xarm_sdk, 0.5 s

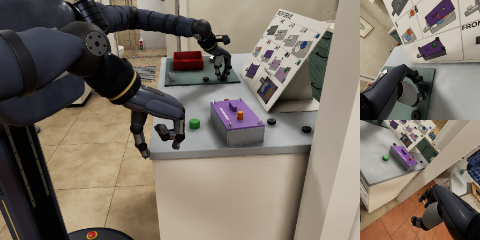R 453 -107 1006, 0 0 -100, 69 72 0, 27, tips 15 17 124, 15 75 125, 6 43 74, -10 41 66, -21 39 59. L 397 608 909, 0 0 -100, -45 -89 0, 15, tips 15 -31 124, 24 -60 125, 6 -61 125, -11 -43 55, -22 -42 50. Base. Camera 655 -511 1286, -34 83 -45, 93 35 -4
right.set_servo_cartesian([452.6, -106.9, 1006.1, 179.9, 0.1, 136.1])
right.set_gripper_position(237)
right.move_thumb(15.3, 17.5, 124.4)
right.move_index(15.2, 75.4, 125.2)
right.move_middle(6.5, 43.1, 73.7)
right.move_ring(-9.8, 40.6, 65.6)
right.move_little(-21.5, 39.3, 59.4)
left.set_servo_cartesian([396.7, 607.5, 908.8, 179.9, 0.1, -26.7])
left.set_gripper_position(129)
left.move_thumb(15.0, -31.1, 123.9)
left.move_index(24.3, -60.2, 125.0)
left.move_middle(6.3, -61.1, 125.0)
left.move_ring(-10.5, -42.8, 55.4)
left.move_little(-21.8, -41.8, 50.4)
base.move(0.0, 0.0, 0.0)

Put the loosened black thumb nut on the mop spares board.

right.set_servo_cartesian([452.3, -106.7, 1006.3, 179.9, 0.2, 136.1])
right.set_gripper_position(235)
right.move_thumb(15.2, 17.6, 124.4)
right.move_index(15.2, 75.2, 125.2)
right.move_middle(6.5, 43.4, 73.5)
right.move_little(-21.1, 38.5, 58.9)
left.set_servo_cartesian([396.0, 607.4, 906.3, 179.8, 0.0, -26.5])
left.set_gripper_position(5)
left.move_thumb(16.7, -44.3, 119.9)
left.move_index(22.5, -54.5, 122.9)
left.move_middle(6.1, -53.1, 122.0)
left.move_ring(-10.8, -43.1, 55.1)
left.move_little(-21.2, -41.3, 50.8)
base.move(0.0, -0.2, 0.0)
